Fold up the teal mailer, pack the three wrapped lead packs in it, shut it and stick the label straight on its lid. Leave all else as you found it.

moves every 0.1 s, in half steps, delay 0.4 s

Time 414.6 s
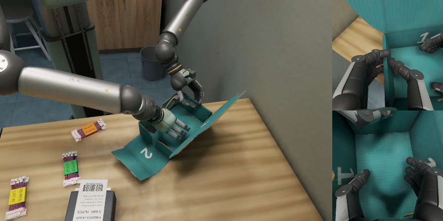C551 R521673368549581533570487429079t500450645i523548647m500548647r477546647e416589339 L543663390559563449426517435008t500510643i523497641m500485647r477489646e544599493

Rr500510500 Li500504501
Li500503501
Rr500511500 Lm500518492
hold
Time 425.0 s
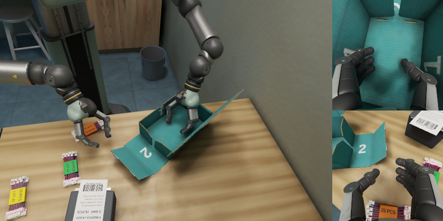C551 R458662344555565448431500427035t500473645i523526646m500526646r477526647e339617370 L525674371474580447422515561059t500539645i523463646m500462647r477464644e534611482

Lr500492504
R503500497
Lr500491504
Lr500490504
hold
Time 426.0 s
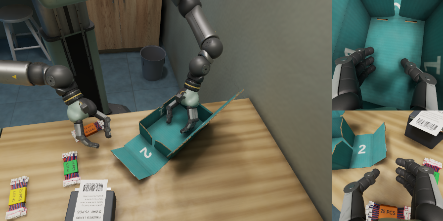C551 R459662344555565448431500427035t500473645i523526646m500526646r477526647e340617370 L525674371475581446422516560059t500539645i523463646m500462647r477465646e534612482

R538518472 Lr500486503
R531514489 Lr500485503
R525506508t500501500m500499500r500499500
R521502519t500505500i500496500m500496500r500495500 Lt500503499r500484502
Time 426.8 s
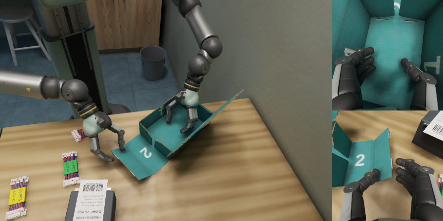C551 R472668337555565448431500427034t500473645i523526646m500526646r477526647e352623370 L525674371475581446422516560059t500539645i523463646m500462647r477465647e534612483

R521502521t500505500r500495500 Lt500502501r500483502
R515500513t500505500m500495500r500495500
Rt500505500m500499500r500495500
Rt500505500m500500499r500495500 Lt500502501r500483502
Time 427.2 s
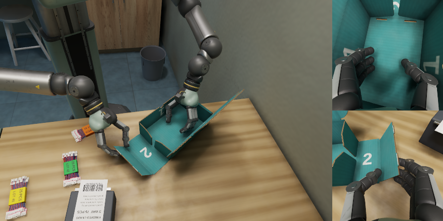C551 R476668341556564448432500427023t500479645i523527647m500520646r477519647e357626371 L525674372475581446422516560060t500540644i523463646m500462647r477463646e534612483

Rt500505500r500495500
Rt500505500r500494500 Lr500482502
Rt500505500r500500499
Rt500505500m500501500r500500499
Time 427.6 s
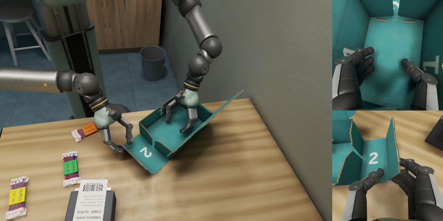C551 R478668344556564447432500427016t500484645i523527647m500518647r477514647e359627372 L525674372475581447422516561060t500540645i523463646m500462647r477463646e534612483

Rt500505500
Rt500502499i500498500m500499500r500496499
Rt500505497i500496499m500496499r500493498 Lr500481502
R506484502496490505500t500509494i500493498m500494498r500491497e499490483
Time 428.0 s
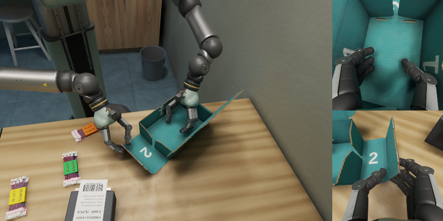C551 R478668344556564447432500427011t500490645i523527647m500519646r477512647e359627372 L525674372474581447422515561060t500540645i523463646m500462647r477463646e534612482

R512464508489478509500t500510494i500493498m500493498r500490497
R521452515486472512500t500509496i500494499m500494499r500491497
R523452520486472512500t500507497r500491497
R528454525486472512500 Lr500480502
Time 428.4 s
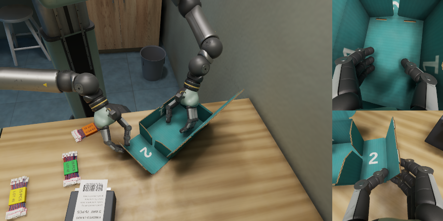C551 R478668344556564447432500427007t500494644i523525646m500519646r477512647e359627372 L525674372474581447422515561060t500540645i523463646m500462647r477463646e534612482

R533458529486472512500t500508496e524492476 Lt500502500
R538464533486472510500t500509496i500496499m500496499e530494478
R537472535486472510500
R538480539486472510500t500510495i500495499r500494498
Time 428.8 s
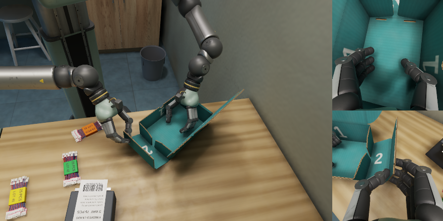C551 R482657348560564452449485415000t500497642i523520645m500514645r477508646e360623365 L525674372474581447422515561060t500540645i523463646m500462647r477463646e534612482

R538486539485474508500t500510495
R521492521490482505500t500507496i500497499m500498499r500497499
R498498493t500505497i500497499m500499500r500498500
R481502480t500503499i500499500r500499500
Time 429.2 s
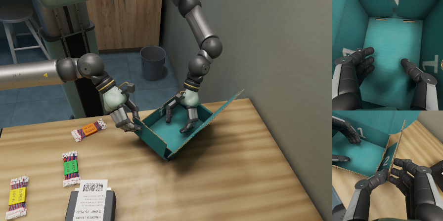C551 R490651356563565458469471409001t500496643i523521646m500514646r477507646e367623361 L525674371475581447422516560060t500539645i523463646m500462647r477462646e534612483

R475502478t500501500i500499500m500501500r500501500e465496504
R476506482t500500499i500500499
R476512484t500502499i500499500m500499500
R473516487t500502499i500499500m500499500
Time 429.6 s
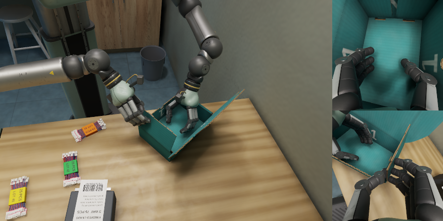C551 R493650358565565460479465409002t500494644i523522646m500514646r477506646e369623361 L525674371475581446422516560060t500539645i523463646m500462647r477462646e534612483

R467516492502502501500t500500499i500500499m500501500r500501500 Lt500503501
R460520502507506498500t500496500i500503500m500505500r500504500
R451524508511512493500t500497500i500501500m500502500r500503500
R449528489513514491500t500494500i500503500m500504500r500505500e446478500 L499530504
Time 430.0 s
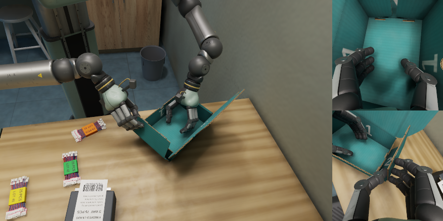C551 R487651354566564461479465409004t500493644i523524646m500515646r477507646e360621362 L525674371475581446422516560060t500539645i523463646m500462647r477462646e534612482

R452528458513514493500t500495500i500501500m500501500r500504500e444468491
R454528440511512493500t500491500i500504500m500505500r500507500e447464488 Lt500504500
R456528440511512493500t500488501i500507500m500508500r500509500e451464489
R471518460508508496500t500487501i500509500m500510500r500510500 Lr500482502
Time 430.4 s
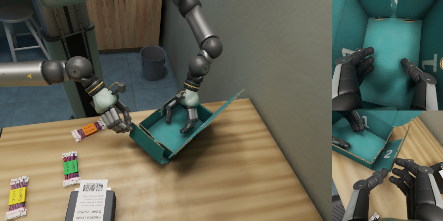C551 R479655355565564461474470408009t500492644i523525646m500518646r477510646e352620363 L525674371474581447422515560059t500539645i523463646m500462647r477461647e534612482

R490508484i500506500m500506500 Lt500505500r500483502
R501502496i500502500
Rm500499500
Ri500498500m500498500
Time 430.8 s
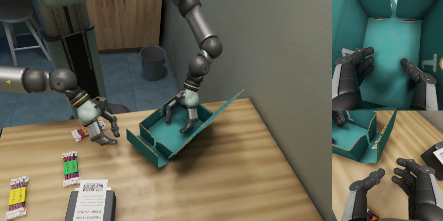C551 R467661343565564460464481409025t500481644i523530646m500524646r477518646e340611361 L525674371475581447422515561059t500539645i523463646m500462647r477461647e534612482

Rm500497500 Lr500484501
Ri500497500m500497500 Lt500505500
R504502499i500497500 Lr500485501
Ri500497500
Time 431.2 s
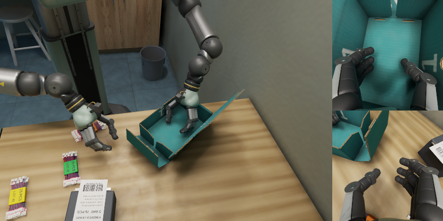C551 R466662343565564460463481409035t500474645i523533646m500527646r477524646e340611361 L525674371475581446422516561059t500539645i523463646m500462647r477460647e534612482

R503502499i500497500
Ri500497500 Lt500505500r500486502
Ri500496500
R508502494
R525500480i500497500 Lt500505500
R540498473i500498500 Lr500486502
R547498477 Lr500487502
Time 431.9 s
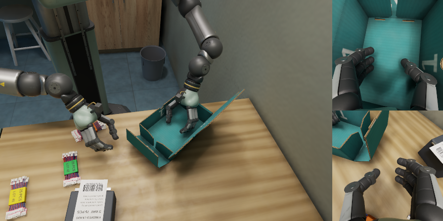C551 R466662342565564460463481409033t500474645i523528646m500525646r477524646e340611361 L525674371475581446422516561060t500539645i523463646m500462647r477461647e534612482

R545494491503502499500
R536484511508508496500 Lt500505500
R530476526510514495500t500501500i500501501m500501501r500501501e530522511
R529476534513520493500i500499500m500499500r500500501e535526515
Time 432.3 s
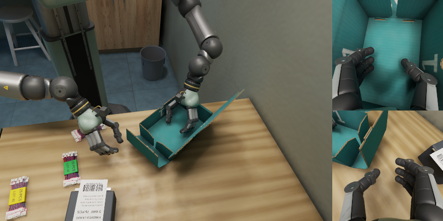C551 R473662338565564460463481409033t500474645i523525646m500525646r477524646e346614360 L525674371475581446422516561060t500540645i523463646m500462647r477461647e534612482

R532480537513524491500m500499500
R534488538511522491500r500499500 Lr500487502
R538494539511520493500i500500501m500501500
R541500536508518496500i500499500m500499500 Lr500488501
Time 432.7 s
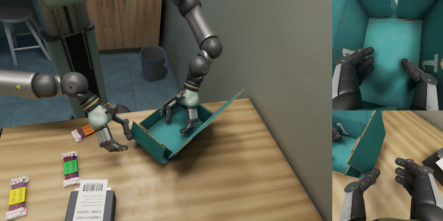C551 R480657342564565458454489412032t500475645i523525647m500525647r477525647e353619362 L525674371475581446422516560060t500540645i523463646m500462647r477461647e534612482

R544504534505516497500t500499500i500498500m500498500r500499500
R545510531503514499500
R544514526499510502500t500497502i500498500r500498500
R543518511t500490504i500498500m500498500 Lr500489502
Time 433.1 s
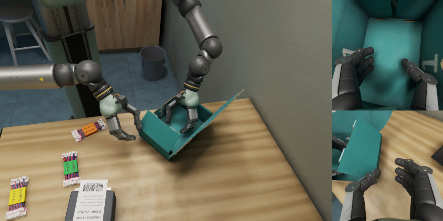C551 R488655350561564454441499420030t500476645i523525647m500525646r477524647e365624365 L525674371475581446422516560060t500540645i523463646m500462647r477461647e534612482

R541522496496498505500t500484507 Lt500505501
R534526485493496508500t500483506
R527520481491492508500t500488504
R522518475489488509500t500492502 Lr500490503
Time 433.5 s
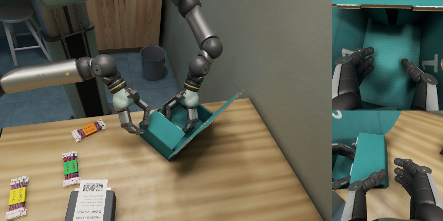C551 R496655355558564450434500425016t500488640i523522647m500522646r477522647e380625363 L525674371474581447422515561060t500540644i523463646m500462647r477461646e534612482

R520518475488486513500t500503500i500498500m500498500r500498500e508494494
R518514476485482514500t500509497i500497499r500497499
R514508481486484512500t500516495i500495498m500495499r500494498
R509506486t500515495i500494498m500495498r500494498
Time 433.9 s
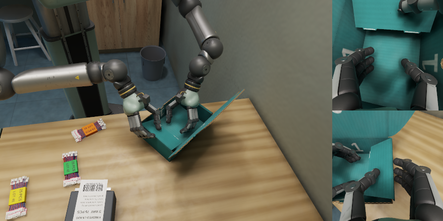C551 R502660351557564449439491421032t500471647i523521647m500521646r477522647e384626366 L525674371474580446422515561060t500540645i523463646m500462647r477461646e534612482

R507504492t500507498i500496499m500498499r500498499 Lt500504501r500490502
R506504494t500502500i500497500r500501501
R506504494502500501500 Lt500503500
R504504495503502499500
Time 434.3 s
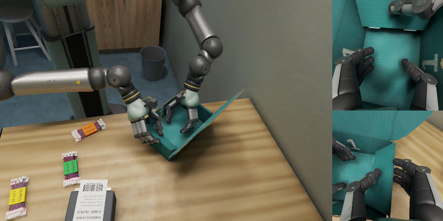C551 R505661348557564448448479417021t500480644i523519645m500519646r477517645e386625363 L525674371474580446422516561061t500540645i523463646m500462647r477461647e534611482

Rt500501500m500499500 Lr500491502
R503506497503502499500
R503506497503502499500
R501506496503502499500
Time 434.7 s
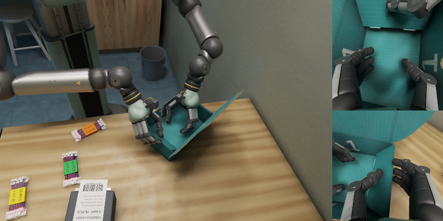C551 R506661347557564449447480417020t500480644i523518645m500518645r477518646e386625364 L525674371474580446422515561060t500540645i523463646m500462647r477461647e534611482

R501510496 Lr500492502
R501516496502502501500
R501524498
R501528498t500502500i500497500r500498500
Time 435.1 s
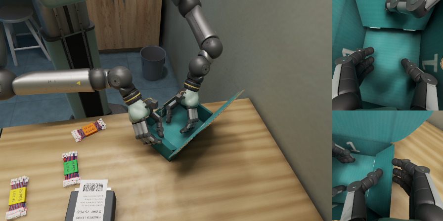C551 R506661347557564449446482418020t500480644i523518645m500518646r477518646e386625365 L525674371474580446422516561060t500540645i523463646m500462647r477461647e534612482

R501526498
R501526498t500503499i500493498m500498500r500498499 Lr500492502
R498526499 Lr500493502
Rt500505499i500491498m500498500r500498499 Lt500502501
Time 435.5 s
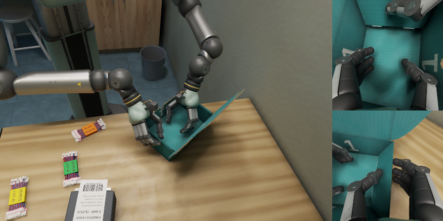C551 R506664347557564448445483418019t500480644i523520646m500518645r477517646e386626366 L525674371474580446422516561060t500540645i523463646m500462647r477461646e534611482

Rt500505499i500490497m500497499
hold
Rt500506499i500489497m500496499r500498500
R499508497t500507499i500488497 Lr500494502
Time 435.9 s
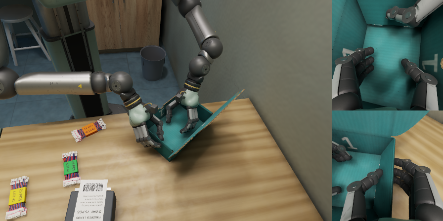C551 R506666347557564449445483418018t500481644i523520646m500517646r477515645e386627367 L525674371474580446422516561060t500540645i523463646m500462647r477461646e534611482

R500496500t500508498m500496499e501496490 Lt500502500
R500482500
R502472501t500509497i500487496m500495498r500498499
R504468501
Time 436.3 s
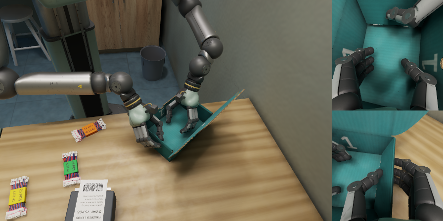C551 R506666347557564449445483418017t500481644i523520646m500516646r477514645e386627367 L525674371474580446422515561060t500540645i523463646m500462647r477461646e534611482

Ri500487496m500495499 Lt500501500r500494503
Rt500506499m500494499r500498500
R503496503 Lt500501500
Ri500489496m500494498
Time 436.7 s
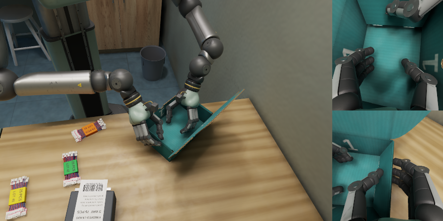C551 R506662347556565449445483418013t500484644i523518646m500515645r477512645e386626365 L525674371474581447422515561061t500541645i523463646m500462647r477461646e534612482

hold
Ri500488496m500493498 Lt500500501
hold
R503498503
R502500501500500500500i500489496
Lt500499500
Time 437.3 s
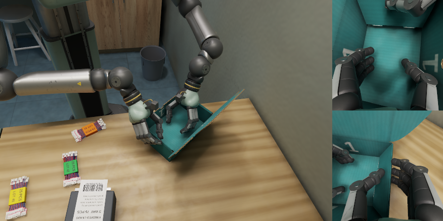C551 R506662347556565448445483418011t500485644i523516646m500514646r477511645e386626365 L525674371474581447422515561061t500540645i523463646m500462647r477461647e534612482

R502500501
Lr500495502
R500500500500500500500m500494497
hold
Rt500507498i500488496m500493497r500498500
R502500501
R500500500500500500500 Lr500496502
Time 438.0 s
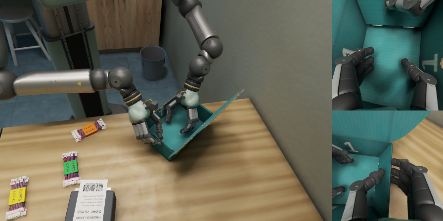C551 R506662347556565448444483419011t500484645i523515646m500513645r477510645e386626365 L525674371474580447422515561060t500540645i523463646m500462647r477461647e534612482

hold
Lt500500499
hold
Ri500490496
R504500501497494501500t500503499i500496499m500497499 Lt500499500
R505498504495484503500t500499500i500501500m500501500r500501500
R505496504496484501500 Lr500496503
R505496504t500499500i500499499r500501500 Lt500498501
Rt500499500i500498499m500500499r500501500
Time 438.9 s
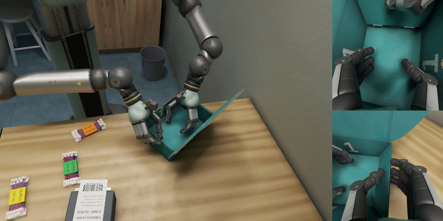C551 R506662347556565449445483418011t500484645i523515647m500513645r477509645e386626365 L525674371475580446422516561061t500541644i523463646m500462647r477461646e534612482

Rt500501499m500501500r500503501
Rt500511496i500492498m500495499r500497500 Lr500497502
Rt500520491i500487495m500489496r500492497
Rt500524488i500483494m500485495r500488495
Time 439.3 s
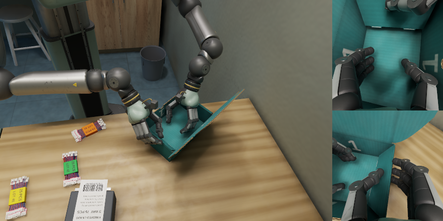C551 R506661347559564451451481415016t500482645i523519647m500517646r477511645e383626366 L525674371474580446422516561060t500540645i523463646m500462647r477461647e534612482

Rt500519490m500485494r500489495
Rt500516492m500485494r500489495 Lr500498502
Ri500486495
hold
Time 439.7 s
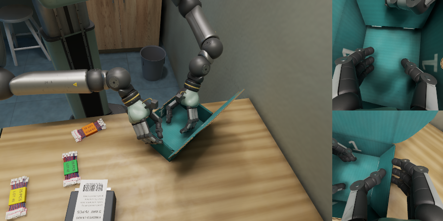C551 R506661347559564451451482415008t500490642i523516646m500516646r477510645e384626366 L525674371474580447422515561060t500540645i523463646m500462647r477461646e534612482

Lt500498500
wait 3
R503508503t500518491i500485495m500484494r500488495 Lr500499502
R503516503t500520489i500484494m500483493r500487494
R505522506m500482493
R505528506
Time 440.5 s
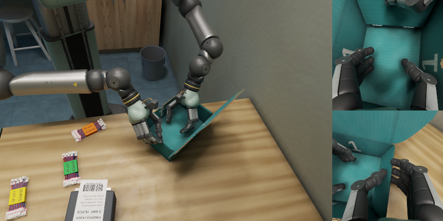C551 R506661347559564451450481415007t500490642i523515646m500515646r477509645e384626365 L525674371474581447422515561060t500540645i523463646m500462647r477461646e534612482

R505534506t500521487m500485494r500488495
R505540506 Lr500500503
hold
R503540505 Lr500501502
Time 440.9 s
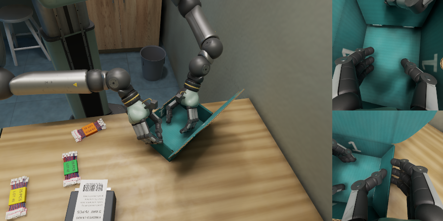C551 R506661347560563451450482416006t500491642i523516646m500515646r477509645e384626366 L525674371474581447422515561060t500539645i523463646m500462647r477460646e534611482

Lr500501502
Lt500500499
Lr500502502
Lt500501500
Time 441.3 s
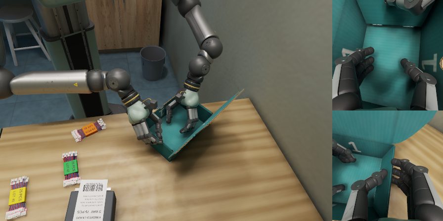C551 R506661347561562450449482416006t500492641i523517646m500516646r477510645e384626366 L525674371475581446422516561059t500539645i523463646m500462647r477460647e534612482

R503538505t500518491i500485495m500486496r500488496 L497528503
R503534505t500514494i500487496m500488497r500491497 L499520504
R503532505t500511495i500489497m500490497r500493498 L500510500t500502500
Rt500508496i500490497m500491497r500494498 L505508497t500502500r500502501
Rt500507497i500491498m500492498r500494498 L506510494
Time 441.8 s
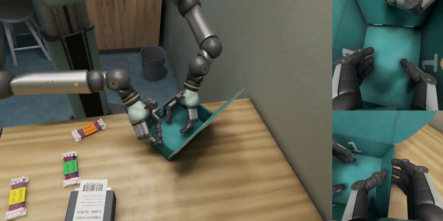C551 R506661347561562450449481416006t500492641i523517646m500516646r477510645e384626366 L525674371475581446422516561058t500538645i523463646m500462647r477461647e534612482

R503536505t500506498r500495498 L503518497r500501500
R503542505t500505498i500491498m500492498 L500526500r500499501
R503546505t500504499r500495499e501504509 L499526502r500497501
R503546505t500503499i500490498m500492498
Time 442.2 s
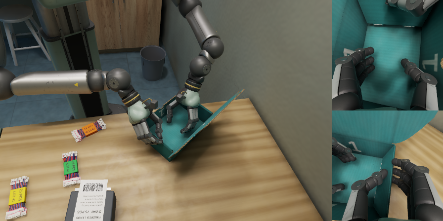C551 R507661347560562450450482416007t500492641i523518646m500517646r477511645e384626366 L526673371474581447422514561060t500540645i523463646m500462647r477464647e534611481

Rm500492498 Lr500496502
hold
R501530503t500504499r500494498 Lr500495502
Lt500499500r500494503
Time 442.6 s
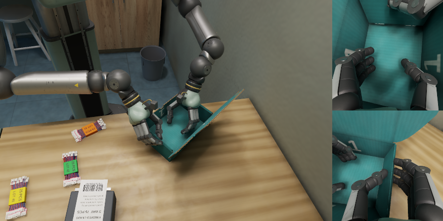C551 R507663347561562450449482416009t500492642i523522647m500518647r477513646e384626366 L526674370474581447422515561060t500540645i523463646m500462647r477465646e534611481

Lr500493503
Rm500492498
Rt500507497i500484496m500490497r500493497 Lr500492503
R499526502t500516492i500479494m500485495r500488495
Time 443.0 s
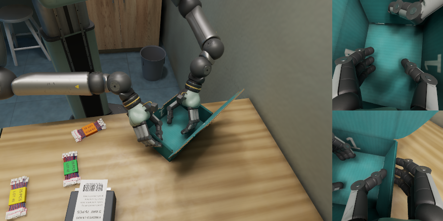C551 R507665348560563451450482415010t500490642i523524648m500519647r477513646e384627366 L526674370474581447422515561060t500540645i523463646m500462647r477465646e534611481

R498526499t500521488i500476492m500482493r500485493 Lr500491503
Rt500521488r500485494
Lr500490503
R497528501m500483494
R497532501 Lr500489503
